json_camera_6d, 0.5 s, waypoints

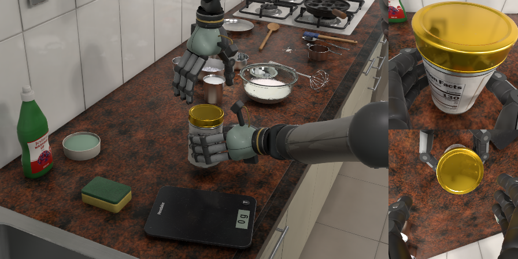R 29 -98 1228, -3 87 50, -80 28 -53, 113, tips 0 -67 145, 23 64 147, 0 64 147, -23 64 147. L 25 23 1266, -78 -2 62, 58 -39 72, 70, tips 0 49 145, 23 -37 147, 0 -38 146, -23 -38 146. Camera 1657, 2 -87 -50
{"right": {"position": [0.029, -0.098, 1.228], "rotation": [0.601, 0.413, -0.684, -0.799, 0.278, -0.533], "gripper": 0.113, "thumb": [0.000, -0.067, 0.145], "index": [0.023, 0.064, 0.147], "middle": [0.000, 0.064, 0.147], "ring": [-0.023, 0.064, 0.147]}, "left": {"position": [0.025, 0.023, 1.266], "rotation": [-0.233, -0.920, -0.315, 0.578, -0.391, 0.716], "gripper": 0.070, "thumb": [0.000, 0.049, 0.145], "index": [0.023, -0.037, 0.147], "middle": [0.000, -0.038, 0.146], "ring": [-0.023, -0.038, 0.146]}}

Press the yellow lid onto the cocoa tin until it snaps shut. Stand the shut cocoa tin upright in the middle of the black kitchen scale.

{"right": {"position": [0.029, -0.144, 1.201], "rotation": [0.601, 0.403, -0.690, -0.799, 0.280, -0.533], "gripper": 0.113, "thumb": [0.000, -0.066, 0.144], "index": [0.023, 0.064, 0.147], "middle": [0.000, 0.064, 0.146], "ring": [-0.023, 0.064, 0.147]}, "left": {"position": [0.013, 0.069, 1.157], "rotation": [-0.284, -0.878, -0.385, 0.308, -0.464, 0.831], "gripper": 0.055, "thumb": [0.000, 0.012, 0.138], "index": [0.023, -0.018, 0.143], "middle": [0.000, -0.017, 0.142], "ring": [-0.023, -0.018, 0.143]}}
